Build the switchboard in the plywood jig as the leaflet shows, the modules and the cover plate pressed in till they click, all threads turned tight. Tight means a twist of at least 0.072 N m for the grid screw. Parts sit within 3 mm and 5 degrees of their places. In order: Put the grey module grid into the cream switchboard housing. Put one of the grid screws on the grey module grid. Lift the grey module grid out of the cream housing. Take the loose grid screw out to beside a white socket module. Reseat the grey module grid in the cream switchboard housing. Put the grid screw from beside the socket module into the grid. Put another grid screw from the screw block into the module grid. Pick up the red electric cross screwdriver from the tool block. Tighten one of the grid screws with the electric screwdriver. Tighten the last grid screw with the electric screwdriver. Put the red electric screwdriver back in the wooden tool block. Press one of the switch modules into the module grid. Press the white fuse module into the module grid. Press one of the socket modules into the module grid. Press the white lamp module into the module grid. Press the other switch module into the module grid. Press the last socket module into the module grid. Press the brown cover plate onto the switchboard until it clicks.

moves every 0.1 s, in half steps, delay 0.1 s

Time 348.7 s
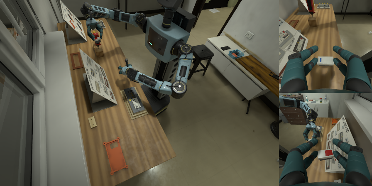C555 R433646472541547422411500454036t519474631i519526631m481527631r481472631e460650565 L485693441467554578592501539036t519526632i519474631m481472631r481528631e571658370

L557502370m500513497
L555506369r500486497
L557512370e562484495
L555518369m500514497r500485497
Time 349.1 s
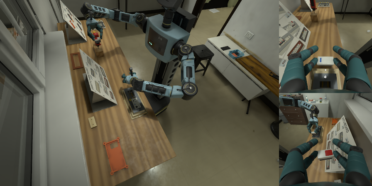C555 R433646472541547422411500454036t519474631i519526631m481527631r481472631e460650565 L493693420467554578592501539036t519526632i519474631m481472631r481528631e586657367

L555526373m500514497
L554532377m500515496
L545540398r500484497
L531550433r500484496
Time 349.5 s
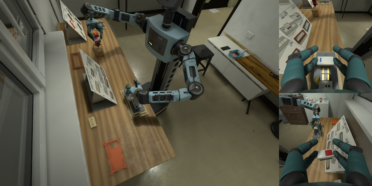C555 R433646472541547422411500454036t519474631i519526631m481527631r481472631e460650565 L502698400467553578592500539036t519526632i519474631m481472631r481528631e594655367

L518548466m500516496
L508532486r500483496
hold
Lm500517496
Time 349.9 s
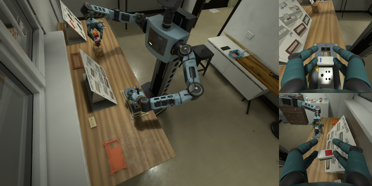C555 R433646472541547422411500454036t519474631i519526631m481527631r481472631e460650565 L504704393467553578592500539036t519526632i519474631m481472631r481528632e595657368

L502502501m500517495r500482495
Lm500518495
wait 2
Lm500519495r500481495
hold
Lr500481494
L500500503r500480494
Lm500520495
hold
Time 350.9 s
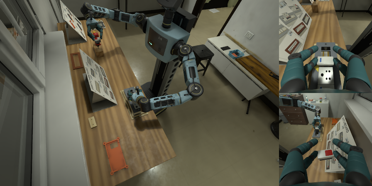C555 R433646472541547422411500454036t519474631i519526631m481527631r481472631e460650565 L504705393467554578592500539036t519526632i519474631m481472631r481528631e595658368

Lm500521494r500480494
L503498500r500479494
hold
Lm500522494r500479493
hold
Lm500522493r500478493
Lm500523493
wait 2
L505512504499498502500m500524493r500477493
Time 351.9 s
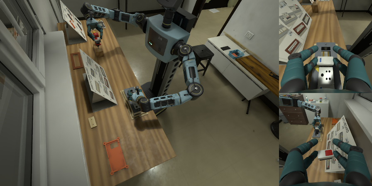C555 R433646472541547422411500454036t519474631i519526631m481527631r481472631e460650565 L504705393467554578592500539036t519526632i519474631m481472631r481527631e595658368

L505522506
L504532505m500524492r500477492
L503532502m500525492
L502534501
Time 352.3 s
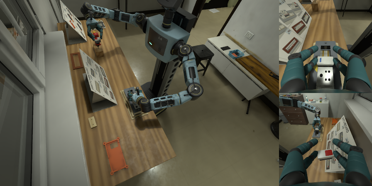C555 R433646472541547422411500454036t519474631i519526631m481527631r481472631e460650565 L504709394466554577592501539036t519526632i519474631m481472631r481527631e595659368

L503532500r500476492
L502524501
Lm500526492
Lm500526491
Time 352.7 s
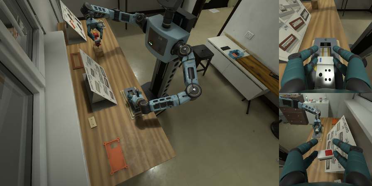C555 R433646472541547422411500454036t519474631i519526631m481527631r481472631e460650565 L504713394466554577592501539036t519526632i519474631m481472631r481527631e594661369

hold
Lm500527491r500475492
hold
Lt500503500i500497500m500524492r500478493
Lt500515500i500485500m500513496r500490497
Lm500510496r500492497
Lm500508496r500494497
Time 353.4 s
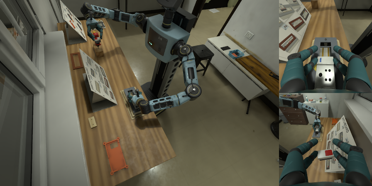C555 R433646472541547422411500454036t519474631i519526631m481527631r481472631e460650565 L504714394466554577592501539043t519530632i519471631m481472631r481528631e594661369

Lt500504499m500506497r500496497
Lm500503499r500498499
Lm500501500r500500499
Lm500499500r500501500
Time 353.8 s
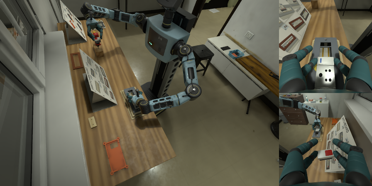C555 R433646472541547422411500454036t519474631i519526631m481527631r481472631e460650565 L504714394466554577592501539065t519541631i519460631m481472630r481530630e594661369

Lm500497500r500503500
Lm500495501r500505501
Lm500493501r500507501
Lm500491501r500508501
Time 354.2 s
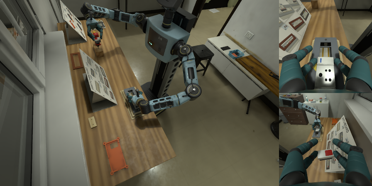C555 R433646472541547422411500454036t519474631i519526631m481527631r481472631e460650565 L504714394466554577592501539065t519541631i519460631m481469630r481532630e594661369

hold
Lm500495500
Lr500502500
hold
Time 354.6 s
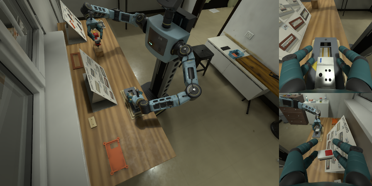C555 R433646472541547422411500454036t519474631i519526631m481527631r481472631e460650565 L504714394466554577592501539065t519541631i519460631m481461631r481539631e594661369

hold
L503482500t500490500i500509500m500510500r500490500
L503468500t500488500i500512500m500512500r500488500
L503470500t500488500i500512500m500512500r500488500
L503482500t500488500i500512500m500512500r500488500
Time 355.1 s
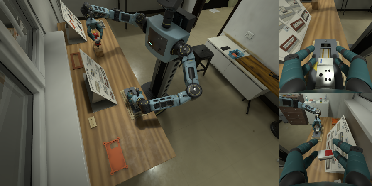C555 R433646472541547422411500454036t519474631i519526631m481527631r481472631e460650565 L504711394466554577592501539048t519532631i519467631m481468631r481532631e595660368

L503492500t500489500i500512500m500511500r500489500
Lt500491498i500514497m500513497r500487497
Lt500497500i500504500m500503500r500497500
Lt500491497i500514495m500513496r500487496
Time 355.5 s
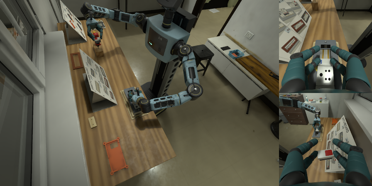C555 R433646472541547422411500454036t519474631i519526631m481527631r481472631e460650565 L505709394466554577592501539023t519520630i519481630m481481630r481519630e595659368

Lt500481492i500528486m500527487r500473487
Lt500496499i500507498m500506499r500494499
Lt500507503i500491504m500491504r500509504
hold
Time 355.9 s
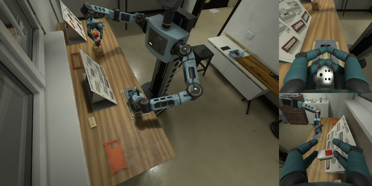C555 R433646472541547422411500454036t519474631i519526631m481527631r481472631e460650565 L505709394466554577592501539000t519510627i519495625m481493626r481507626e595659368

L502504501
L502510501
L502516501
L503518500e493500500
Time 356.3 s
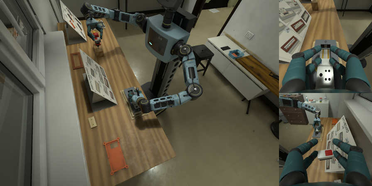C555 R433646472541547422411500454036t519474631i519526631m481527631r481472631e460650565 L505710394466554577592501539021t519519631i519482631m481481631r481519631e595660368

L503518500
L503520500
L503520500
hold
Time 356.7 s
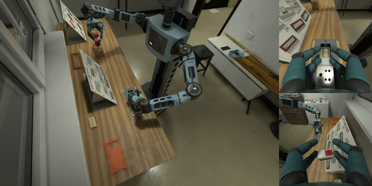C555 R433646472541547422411500454036t519474631i519526631m481527631r481472631e460650565 L505711394466554577592501539021t519519631i519482631m481481631r481519631e594659368

hold
R516512482500502500500 L503496500t500506500i500493500m500493500r500507501
R534524466500504500500 L502474497t500518500i500481500m500478500r500522500
R555542444500506500500 L503446487500492500500t500529500i500470500m500462498r500539498
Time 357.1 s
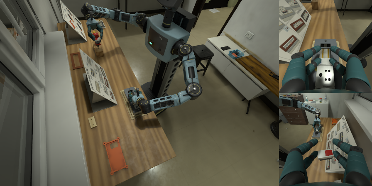C555 R434647471540547422411500454036t519474631i519526631m481527631r481472631e460650565 L505711394466554577592501539027t519522631i519479631m481480631r481520631e594659368

R573550435500508500500 L502420474500484500500t500533500i500466500m500457497r500541498
R585558429500508500500 L506422456500472500500m500475499r500525499
R587564426500508500500 L505436441502462501500m500490500r500510500
R588566421500508500500 L502454428502454501500i500494499m500500501
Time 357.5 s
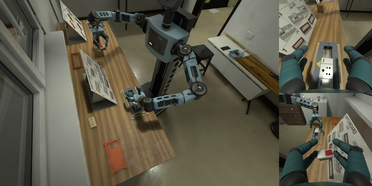C555 R445656460537548420409500458036t519474631i519526631m481527631r481472631e462652567 L505700389459554573587501549094t519556631i519446632m481440630r481559630e599655368

R588566419499510502500 L500466424502452501500m500502501r500499501
R588566419497510500500 L501476423502452501500
R589566420497510500500 L503484424500452500500r500499500
R589566420498510499500 L503496427500452500500
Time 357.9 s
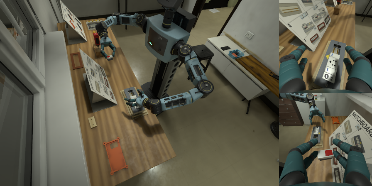C555 R459667446533548418407500463036t519474631i519526631m481527631r481472631e461657564 L504695376441554560571500570099t519558631i519442631m481442631r481559631e607651369

R589564420498510499500 L502504431500454500500
R588564419500510500500e487548435 L501510440500460500500
R589564420499508502500 L501510453500470500500
R589566420499508502500 L502508471500480500500
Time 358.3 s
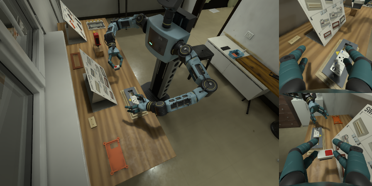C555 R472678432528548417405501468036t519474631i519526631m481527631r481472631e459665555 L504696364428554544552500585100t519558631i519442631m481442631r481558631e612649370

R589566420499510502500
R589566420500510500500
R586566420500510500500 L500498500
R584566423499510502500
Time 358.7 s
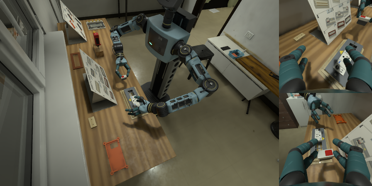C555 R486690418524548416404500472036t519474631i519526631m481527631r481472631e460675541 L504696361425554539546500589100t519558631i519442631m481442631r481558631e613649370

R578566428497510500500
R558564451
R534560473
R515542491
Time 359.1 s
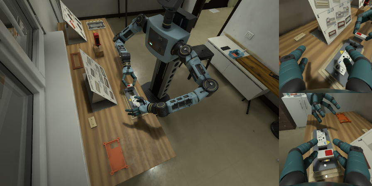C555 R498700407521547414403500477036t519474631i519526631m481527631r481472631e467687528 L504696361425554539546500589100t519558631i519442631m481442631r481558631e613649370

R506524499500502500500
hold
hold
hold
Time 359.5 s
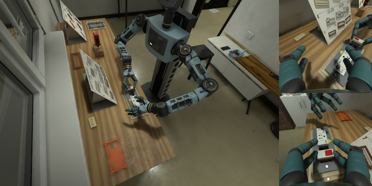C555 R499705406520547414403500477036t519474631i519526631m481527631r481472631e470690527 L504696361425554539546500589100t519558631i519442631m481442631r481558631e613649370

hold
hold
hold
L499498504
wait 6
R499510504500498500500
R498522506500496500500
R498530506500496500500
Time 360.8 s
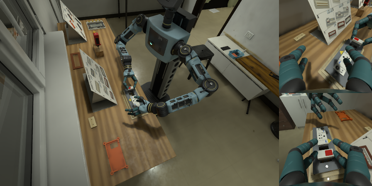C555 R499705406520547414403500477036t519474631i519526631m481527631r481472631e470690528 L504696361425554539546500589100t519558631i519442631m481442631r481558631e613649370

R498534506
R501534506
R502534504e500500503
R500524503e500498500
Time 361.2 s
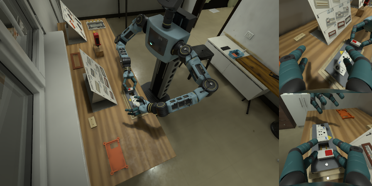C555 R498710407522547414403500476036t519474631i519526631m481527631r481472631e470690529 L504696361425554539546500589100t519558631i519442631m481442631r481558631e613649370

Re498498499 L500498503
hold
hold
hold
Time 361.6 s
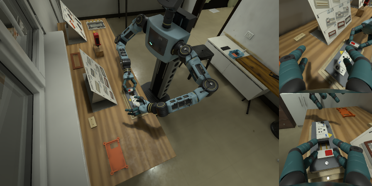C555 R498714407522547415403500476036t519474631i519526631m481527631r481472631e470690529 L504696361425554539546500589100t519558631i519442631m481442631r481558631e613649370

Rt500494500i500507500m500466485r500534485
Rt500486500i500515500m500475490r500526490
Rm500477491r500524491
Rm500479492r500521492
Rm500481493r500519493
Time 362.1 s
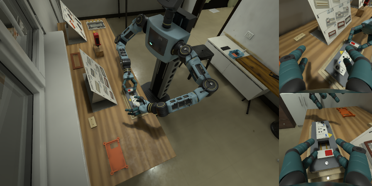C555 R498714407522547415403500476057t519463631i519536631m481528631r481472631e470690529 L504696361425554539546500589100t519558631i519442631m481442631r481558631e613649370

Rm500483495r500517494
Rm500486496r500515495
Rm500488496r500513496
Rm500490497r500511496
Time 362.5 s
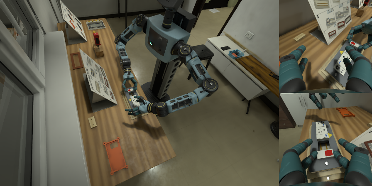C555 R498714407522547415403500476064t519460631i519540631m481528630r481471630e470690529 L504696361425554539546500589100t519558631i519442631m481442631r481558631e613649370

Rm500492498r500509497
Rm500495499r500507498
Rm500497499r500505499
Rm500499500r500503500
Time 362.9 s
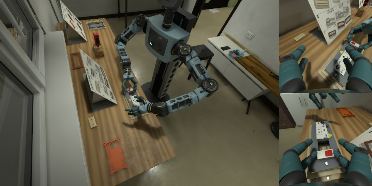C555 R498714407522547415403500476064t519460631i519540631m481528630r481471630e470690529 L504696361425554539546500589100t519558631i519442631m481442631r481558631e613649370

Rm500501500r500501500
Rm500503501r500499501
Rm500504501r500497501
Rm500506501r500495501
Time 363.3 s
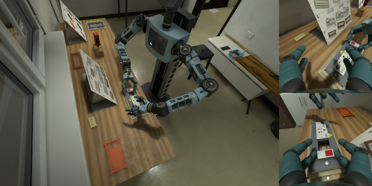C555 R498714407522547415403500476064t519460631i519540631m481531630r481470630e470690529 L504696361425554539546500589100t519558631i519442631m481442631r481558631e613649370

Rm500508501r500492501
Rm500507500r500492500
Rm500505500
Rr500496500
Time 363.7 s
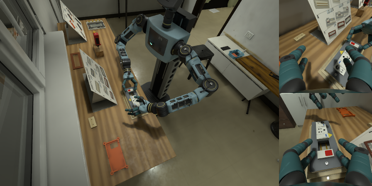C555 R498714407522547415403500476064t519460631i519540631m481538631r481463631e470690529 L504696361425554539546500589100t519558631i519442631m481442631r481558631e613649370

hold
Rm500501500
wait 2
R502484501t500512500i500488500m500488500r500512500
R502470501
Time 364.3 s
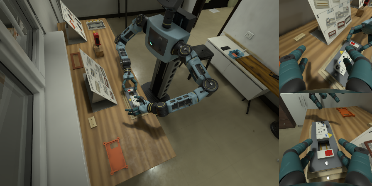C555 R498713407522547415403500476064t519460631i519540631m481540631r481460631e470690529 L504696361425554539546500589100t519558631i519442631m481442631r481558631e613649370

R502470501t500512500i500488500m500488500r500512500
Rt500512500i500488500m500488500r500512500
Rt500503500i500497500m500497500r500503500
Rt500510497i500484496m500484496r500516496
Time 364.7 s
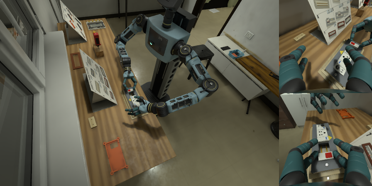C555 R499710407521547415403500476034t519476631i519526631m481526631r481474631e470690528 L504696361425554539546500589100t519558631i519442631m481442631r481558631e613649370

Rt500504500i500495500m500495500r500505500
Ri500495500m500495500r500505500
Rt500510497i500485495m500485495r500515495
Rt499500500i500499500m500499500r500501500
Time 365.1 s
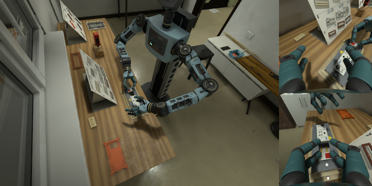C555 R499709407522547415403500476022t519481631i519519631m481519631r481481631e470690528 L504696361425554539546500589100t519558631i519442631m481442631r481558631e613649370

Rt500499501i500502501m500502501r500498501
R500500503t500495502
R500504503
R500510503
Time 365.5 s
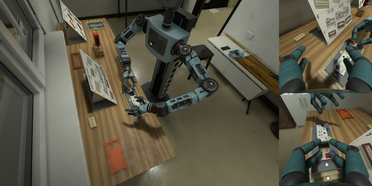C555 R499710407522547415403500476020t519481631i519518631m481517631r481482631e470690528 L504696361425554539546500589100t519558631i519442631m481442631r481558631e613649370

R500514503
R500516503
R500516503
R500522503m500501500
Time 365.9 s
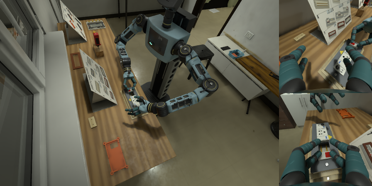C555 R499711407522547414403500476022t519481631i519519631m481518631r481482631e470690529 L504696361425554539546500589100t519558631i519442631m481442631r481558631e613649370

Rr500499500
hold
hold
Rr500498501
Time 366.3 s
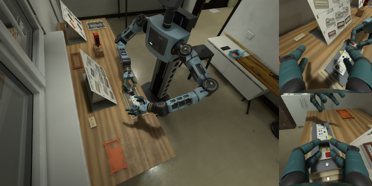C555 R499711407522546414403500475022t519481631i519519631m481519631r481482630e470690529 L504696362425554539546500589100t519558631i519442631m481442631r481558631e613649370

Rt500497500i500503500m500504501r500495501
R500504503t500485500i500515500m500518501r500481501
R500484503t500482500i500518500m500524500r500474500
R493454510t500486500m500528500r500471500
R482418517502500501500r500483499
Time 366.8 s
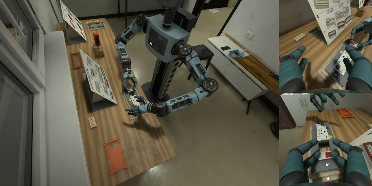C555 R499712407521547415403500476043t519470631i519529631m481527631r481472631e470690529 L504696361425554539546500589100t519558631i519442631m481442631r481558631e613649370

R464402533m500503500r500499500e457452517
R446400547503500502500m500495500r500506500
R432402556504500501500
R424404563506502502500m500495500
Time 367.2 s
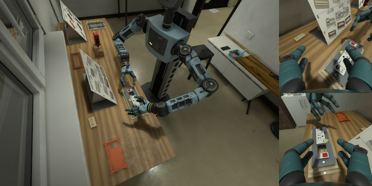C555 R494698411521548415403500476057t519463631i519537631m481542631r481459631e464684531 L504696361425554539546500589100t519558631i519442631m481442631r481558631e613649370

R423404564
R424404566506502502500
R424404566
R423404564506500502500
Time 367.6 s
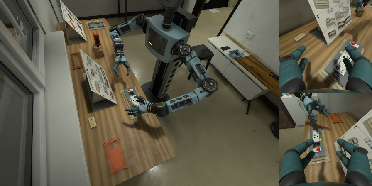C555 R481682421519551416403499477058t519463631i519537631m481538631r481462631e458673541 L504696361425554539546500589100t519558631i519442631m481442631r481558631e613649370

R424404563504500501500
R428408561504500501500
R437420552504502501500
R450436542
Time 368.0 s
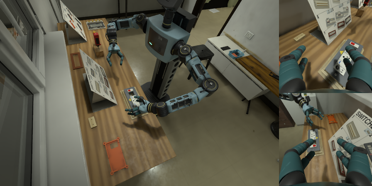C555 R469667431519554418403499478058t519463631i519537631m481537631r481463631e455662549 L504696361425554539546500589100t519558631i519442631m481442631r481558631e613649370

R468458528
R482476517
R494490508
hold
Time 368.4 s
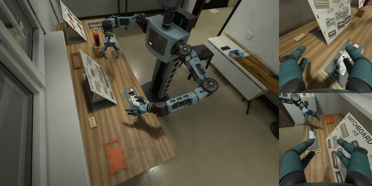C555 R462659437518555418402499478058t519463631i519537631m481537631r481463631e455658552 L503696361425554539546500589100t519558631i519442631m481442631r481558631e613649370

hold
hold
B499497502
B497491505
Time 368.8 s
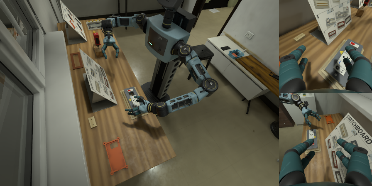C555 R462659437518555418402499478058t519463631i519537631m481537631r481463631e455658553 L504696361425554539546500589100t519558631i519442631m481442631r481558631e613649370

B494484510
B491476516
B489468521
B487461524
